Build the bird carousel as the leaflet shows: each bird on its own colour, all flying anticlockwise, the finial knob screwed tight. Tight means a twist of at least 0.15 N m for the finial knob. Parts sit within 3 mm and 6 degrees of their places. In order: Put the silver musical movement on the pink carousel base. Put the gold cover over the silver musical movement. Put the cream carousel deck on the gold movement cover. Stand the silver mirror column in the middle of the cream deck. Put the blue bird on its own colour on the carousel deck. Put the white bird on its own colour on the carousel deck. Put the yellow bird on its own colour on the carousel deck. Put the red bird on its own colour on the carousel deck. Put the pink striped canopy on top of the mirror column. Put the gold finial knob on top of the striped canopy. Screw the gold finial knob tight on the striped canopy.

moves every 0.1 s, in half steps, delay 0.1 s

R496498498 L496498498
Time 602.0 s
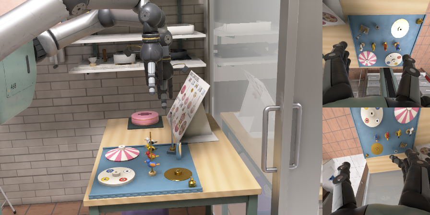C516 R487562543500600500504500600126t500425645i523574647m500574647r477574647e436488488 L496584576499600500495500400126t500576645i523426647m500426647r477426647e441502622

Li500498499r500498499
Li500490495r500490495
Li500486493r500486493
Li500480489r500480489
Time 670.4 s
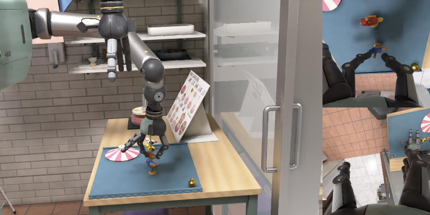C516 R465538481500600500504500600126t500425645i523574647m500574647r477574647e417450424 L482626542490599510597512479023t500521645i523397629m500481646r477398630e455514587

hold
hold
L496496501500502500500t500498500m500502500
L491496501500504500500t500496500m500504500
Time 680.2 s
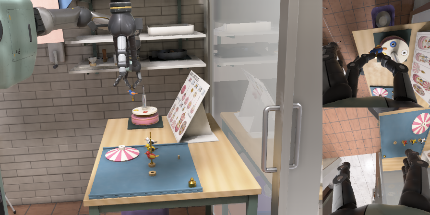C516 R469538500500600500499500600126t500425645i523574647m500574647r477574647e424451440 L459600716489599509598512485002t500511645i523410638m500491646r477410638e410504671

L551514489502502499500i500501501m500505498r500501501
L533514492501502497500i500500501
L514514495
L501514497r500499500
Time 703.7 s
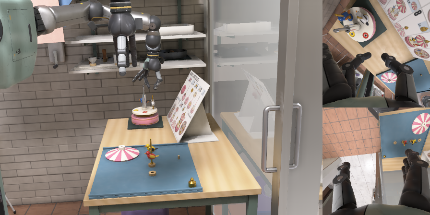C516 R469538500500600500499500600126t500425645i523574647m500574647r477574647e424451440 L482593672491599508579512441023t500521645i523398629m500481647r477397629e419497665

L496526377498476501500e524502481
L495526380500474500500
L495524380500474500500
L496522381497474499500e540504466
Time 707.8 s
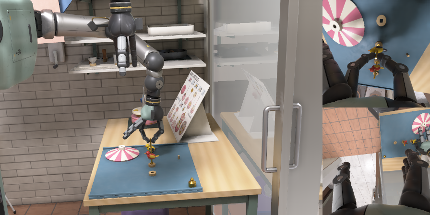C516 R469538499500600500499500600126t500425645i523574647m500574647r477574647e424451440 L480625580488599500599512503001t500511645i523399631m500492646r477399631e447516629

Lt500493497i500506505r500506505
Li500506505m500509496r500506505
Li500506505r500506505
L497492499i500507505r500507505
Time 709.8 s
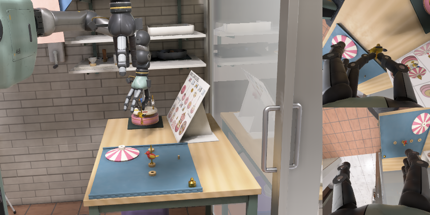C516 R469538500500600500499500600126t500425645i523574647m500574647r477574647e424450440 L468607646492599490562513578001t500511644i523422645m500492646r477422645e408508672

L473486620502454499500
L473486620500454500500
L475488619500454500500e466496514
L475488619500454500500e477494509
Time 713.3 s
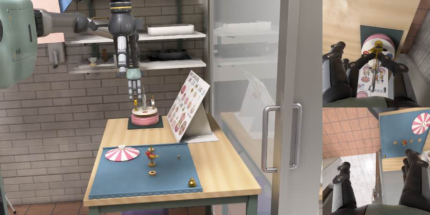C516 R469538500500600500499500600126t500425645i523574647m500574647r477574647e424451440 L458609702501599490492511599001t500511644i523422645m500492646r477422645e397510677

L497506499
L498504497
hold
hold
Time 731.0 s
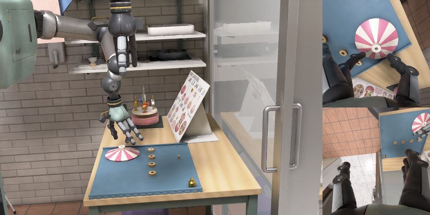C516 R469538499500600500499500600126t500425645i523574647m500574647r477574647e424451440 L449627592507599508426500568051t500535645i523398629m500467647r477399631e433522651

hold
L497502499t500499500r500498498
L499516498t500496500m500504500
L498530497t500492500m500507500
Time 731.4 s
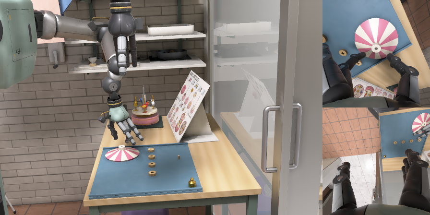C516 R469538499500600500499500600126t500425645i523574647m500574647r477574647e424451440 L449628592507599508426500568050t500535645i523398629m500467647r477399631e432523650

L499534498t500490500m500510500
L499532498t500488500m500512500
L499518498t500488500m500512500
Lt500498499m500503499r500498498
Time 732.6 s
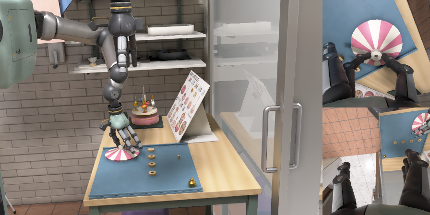C516 R469538499500600500499500600126t500425645i523574647m500574647r477574647e424451440 L449634592507599507426500568022t500521644i523408638m500481646r477410639e432525650

L499456506i500505503r500504503e501470509
L504452519i500503502r500506503
L505452540i500503502r500504502
L510448564500498500500i500502501r500501500
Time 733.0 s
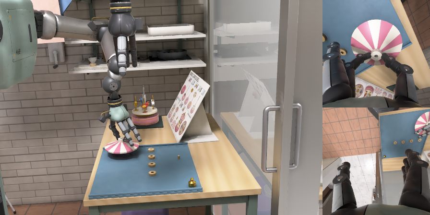C516 R469538499500600500499500600126t500425645i523574647m500574647r477574647e424451440 L450624595507599508426500568022t500521644i523413641m500481646r477417643e429519655

L512446584500496500500i500501500r500501500
L514444595500496500500r500503501
L517444602i500502501
L516448605501496502500i500504502r500503501e426468551
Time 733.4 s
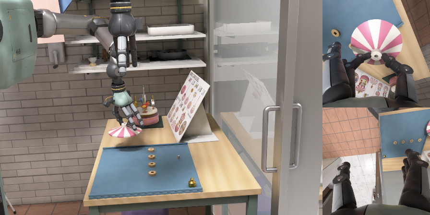C516 R469538500500600500499500600126t500425645i523574647m500574647r477574647e424451440 L453613614507599507425501566022t500521644i523415642m500481646r477420644e414511669

L517448607e429472541
L518448604500496500500e435480532
L516448605i500503501e439484525
L516448605502496499500
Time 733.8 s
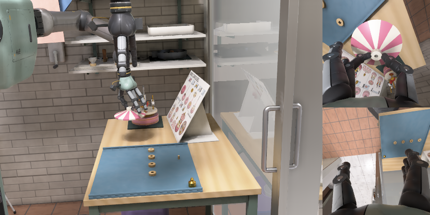C516 R469538500500600500499500600126t500425645i523574647m500574647r477574647e424450440 L457602637507600507423501564022t500521644i523419644m500481646r477422645e398506677

L517450607
L518450604501498502500i500502501
L519446606501496502500
L517448607
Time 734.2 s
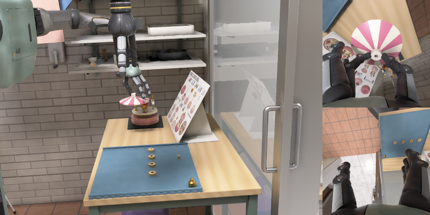C516 R469538500500600500499500600126t500425645i523574647m500574647r477574647e424450440 L462591661506600507422500563022t500521644i523422645m500481646r477422645e390505679

Re501500504 L516448605502496499500e497476499
L515450604e508462494
L518450604502496499500e519464492
L515460594e525474490
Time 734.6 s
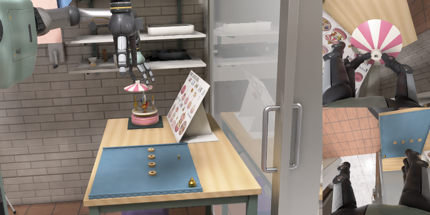C516 R469538500500600500499500600126t500425645i523574647m500574647r477574647e424450440 L466580685506600507420501561022t500521644i523422645m500481646r477422645e390499679

L513472579503498501500
L510484561
L506496544503498501500
L503510525
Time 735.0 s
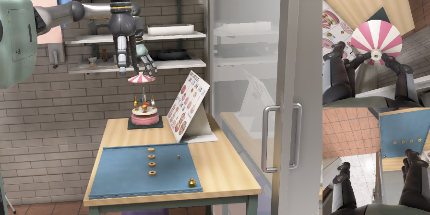C516 R469538500500600500499500600126t500425645i523574647m500574647r477574647e424450440 L469576701506600508419500559022t500521644i523422645m500481646r477422645e395496677

L498522508
L497528499
L498524497
L498512497
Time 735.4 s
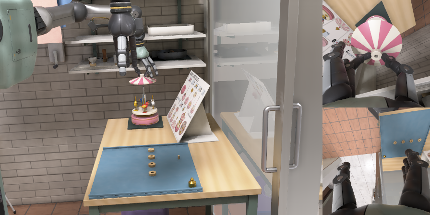C516 R469538500500600500499500600126t500425645i523574647m500574647r477574647e424450440 L470581704506599508419500559022t500521644i523422645m500481646r477422645e396498677

hold
hold
hold
hold
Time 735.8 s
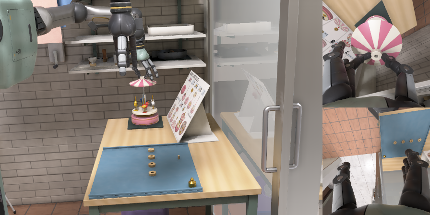C516 R469538500500600500499500600126t500425645i523574647m500574647r477574647e424450440 L470582704506599508419500559022t500521644i523422645m500481646r477422645e396498677

hold
L497496495
hold
hold
hold
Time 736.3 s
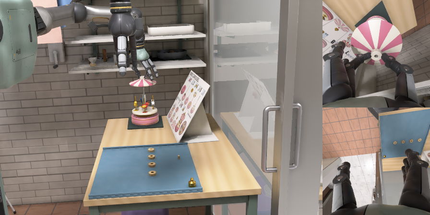C516 R469538500500600500499500600126t500425645i523574647m500574647r477574647e424450440 L470582703506599508419500559022t500521644i523422645m500481646r477422645e396498677

L497498499
L498500501500496500500
L498502501
L500502500499496498500
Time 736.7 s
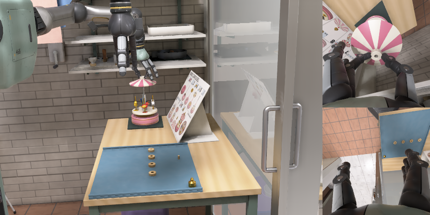C516 R469538500500600500499500600126t500425645i523574647m500574647r477574647e424450440 L470583704506599508418500557022t500521644i523422645m500481646r477422645e397498677

L500502500
L497502499
L496502498
L498504497
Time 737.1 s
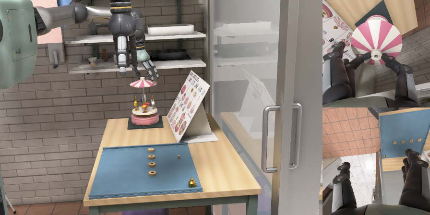C516 R469538500500600500499500600126t500425645i523574647m500574647r477574647e424450440 L470584704506600508417501556022t500521644i523422645m500481646r477422645e397499677

L498504497
L498504497
L496504498
L496502498
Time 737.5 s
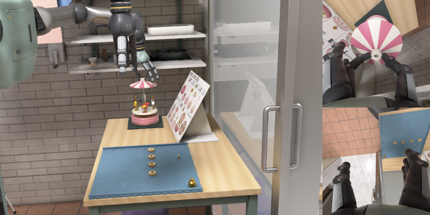C516 R469538500500600500499500600126t500425645i523574647m500574647r477574647e424450440 L470586704506600508417500556022t500521644i523422645m500481646r477422645e397499677

L496504498
L498504497
L498506497
L499508498
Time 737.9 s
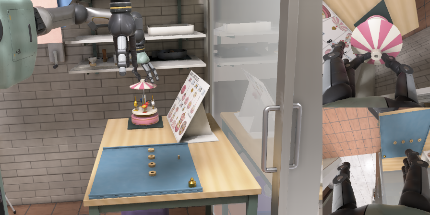C516 R469538500500600500499500600126t500425645i523574647m500574647r477574647e424450440 L470587704506599508417501556022t500521644i523422645m500481646r477422645e397500677

L499508498
L496508498
L496508498
L496508498
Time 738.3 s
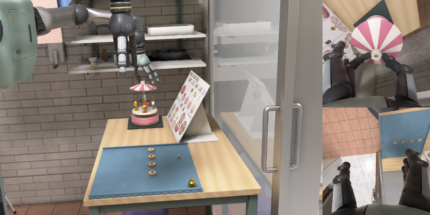C516 R469538500500600500499500600126t500425645i523574647m500574647r477574647e424450440 L470590704506600508417500556022t500521644i523422645m500481646r477422645e397500677

L498508497
L498508497
L499508498
L497508499
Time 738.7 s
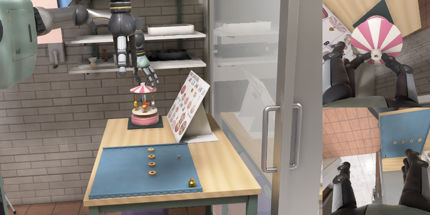C516 R469538500500600500499500600126t500425645i523574647m500574647r477574647e424450440 L470592704506600508417500556022t500521644i523422645m500481646r477422645e398501677

L496508498
L496508498
L499508498
L499508498
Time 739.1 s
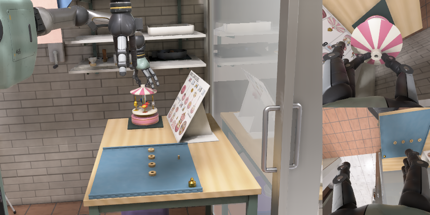C516 R469538500500600500499500600126t500425645i523574647m500574647r477574647e424450440 L470595704506600508417501556022t500521644i523422645m500481646r477422645e398502676

L498506497
L498504497
L496504498
L497502499
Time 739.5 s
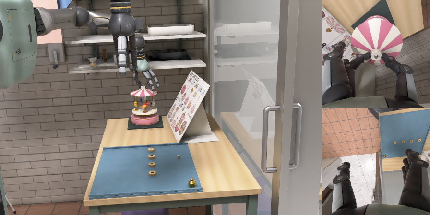C516 R469538500500600500499500600126t500425645i523574647m500574647r477574647e424450440 L470597704506600508417501556022t500521644i523422645m500481646r477422645e398503676

L497500499
hold
L498498497
hold
hold
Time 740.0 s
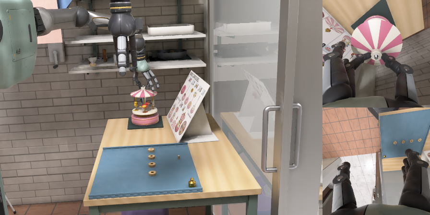C516 R469538500500600500499500600126t500425645i523574647m500574647r477574647e424450440 L470597704506600508417501556022t500521644i523422645m500481646r477422645e398503676

hold
L497498499502500499500t500495498m500507498
Lt500501500m500501500
L498498497m500499500
Lt500501500
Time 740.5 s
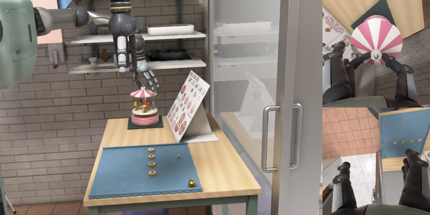C516 R469538500500600500499500600126t500425645i523574647m500574647r477574647e424450440 L470597704507599508417501556024t500522645i523422645m500480646r477422645e398503677

Lt500501500m500499500
Lt500501500
Lt500505500i500498499m500495500r500498499
Lt500508500i500487493m500492500r500488494
Li500484491r500483491
L496488498t500502500i500484490m500498500r500484490
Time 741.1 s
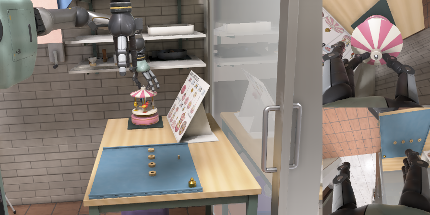C516 R469538500500600500499500600126t500425645i523574647m500574647r477574647e424450440 L470597704506599508417501556035t500527645i523416642m500474646r477415642e398503677

L496474498t500503500i500487491m500497500r500488491
L498464494t500505500i500490492m500495500r500493494e507482495
L502462489498498501500t500506500m500494500r500491493e511484495
L505468472e511488495
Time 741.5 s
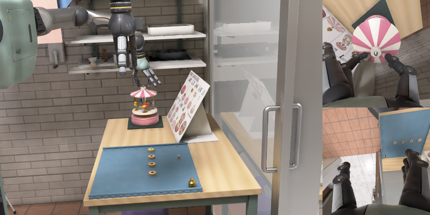C516 R469538500500600500499500600126t500425645i523574647m500574647r477574647e424451440 L470592704506599508417501556044t500532645i523400631m500470646r477403634e397500677

L508484448501494502500i500496496r500496496
L517494423501492502500i500496496
L523504399498492501500
L527512387498490501500
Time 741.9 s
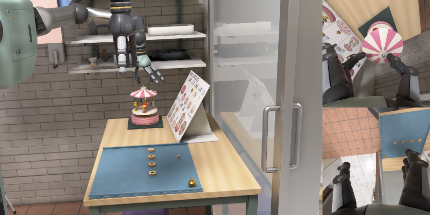C516 R469538500500600500499500600126t500425645i523574647m500574647r477574647e424451440 L474590688505600508414500552050t500535645i523401633m500467646r477398629e400499676

L526518383498488501500
L528520382497490499500e549496476
L527520380497490499500i500496496e557498470
L526520383497488499500e561502465
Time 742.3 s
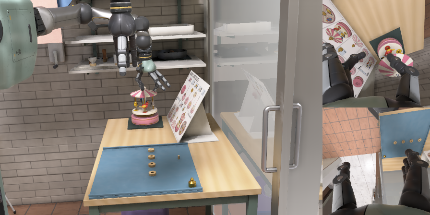C516 R469538500500600500499500600126t500425645i523574647m500574647r477574647e424450440 L480594666504600508411500545050t500535645i523402633m500467646r477398629e409499671

L526522383496488501500e563506462
L528520382497490499500e566508455
L528520382497490499500i500496496e567508449
L526522383498490501500e570510440
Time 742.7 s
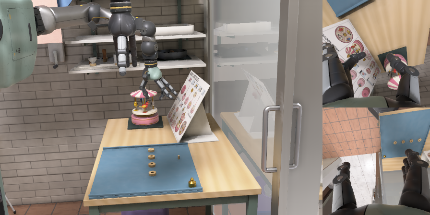C516 R469538500500600500499500600126t500425645i523574647m500574647r477574647e424450440 L486599640503600507407500538051t500535645i523402633m500467646r477398629e423500662

L528520382497490499500e570512433
L528522382497488499500
L528520382497488499500i500496496
L525520391497490499500
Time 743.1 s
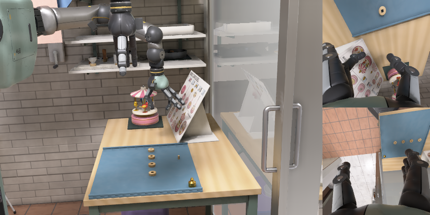C516 R469538500500600500499500600126t500425645i523574647m500574647r477574647e424450440 L492605614501600505404500529051t500535645i523402633m500467646r477398629e437504647

L523518402497492499500i500494494
Re502502503 L516514421499494498500e538512435
L510508444499494498500
L506504467i500496496
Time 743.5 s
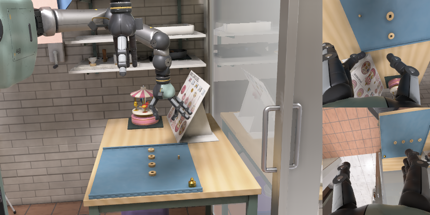C516 R469538499500600500499500600126t500425645i523574647m500574647r477574647e424450440 L497609595501600505403500524051t500535645i523401632m500467646r477398629e445506635

hold
L497498499500500500500
hold
hold
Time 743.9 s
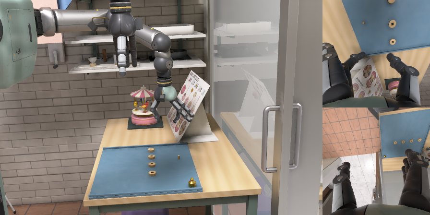C516 R469538499500600500499500600126t500425645i523574647m500574647r477574647e424450440 L497609592501600504403500522051t500535645i523402633m500467646r477398629e446507633

Li500496496
hold
L499498503
hold
Li500496496
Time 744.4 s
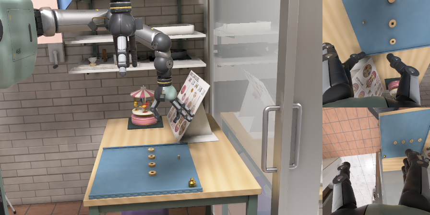C516 R469538499500600500499500600126t500425645i523574647m500574647r477574647e424450440 L498609592501600504403500522051t500535645i523402633m500467646r477398629e446507633

hold
hold
B501496495
Li500494494 B503485481
B505472465
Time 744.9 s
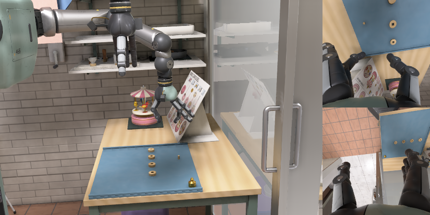C516 R468537496500600499501501600126t500425645i523574647m500574647r477574647e422450436 L499609588501600503403500525051t500535645i523402633m500467646r477398629e448507628

Li500496496 B507464456
Li500496496 B507467459
B504478473
Li500496496
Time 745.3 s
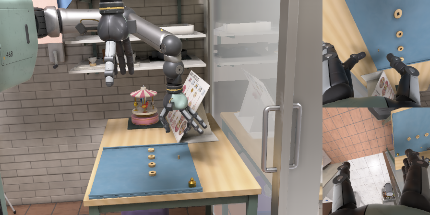C516 R466539463499600501513499599126t500425645i523574647m500574647r477574647e412450415 L507609552501600505407499536051t500535645i523402633m500467646r477398629e461507603

hold
hold
hold
Li500496496
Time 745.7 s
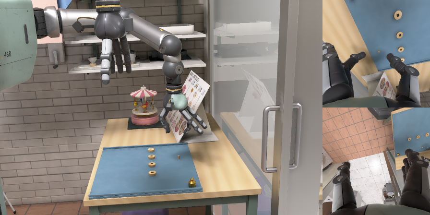C516 R465537471500600499512501599126t500425645i523574647m500574647r477574647e413450416 L506609559502600503406500535051t500535645i523402633m500467646r477398629e460507604

hold
hold
hold
Li500494494
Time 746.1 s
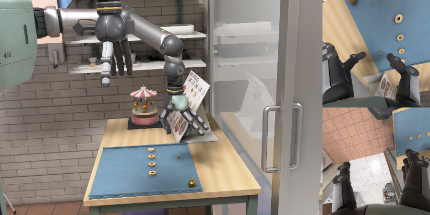C516 R465538466500600500512500599126t500425645i523574647m500574647r477574647e412450415 L507609555502600504407500536051t500535645i523402633m500467646r477398629e461507603

L497500509
L498500501i500496496
L500500490500498500500i500496496
L503504476500494500500
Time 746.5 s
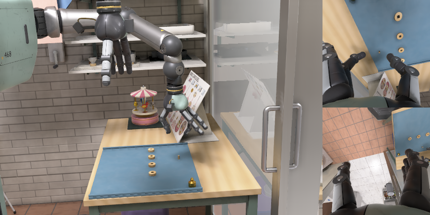C516 R465538468500600500512500599126t500425645i523574647m500574647r477574647e412450415 L507609556502600504406500535051t500535645i523402633m500467646r477398629e461507603

L506512462500490500500i500496496
L512520446497486499500
L516526431497480499500
L520534416497474499500
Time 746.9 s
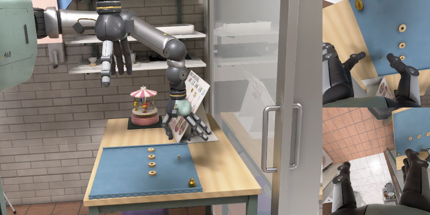C516 R465538468500600500512500599126t500425645i523574647m500574647r477574647e412450415 L510614544501600503403500524051t500535645i523402633m500467646r477398629e463512592

L521538406496472501500i500496496
L522540408496474501500
L518538420497476499500
L512534439498482497500
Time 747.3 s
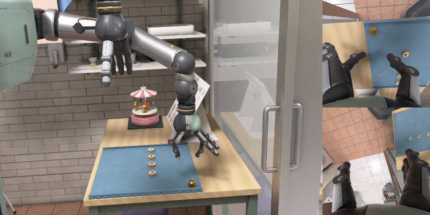C516 R465538467500600500512500599126t500425645i523574647m500574647r477574647e412450415 L514623525499600500400499505051t500535645i523402633m500467646r477398629e463521568

L509528460498488497500i500496496
L504526481499492498500
L500524493
L498520501
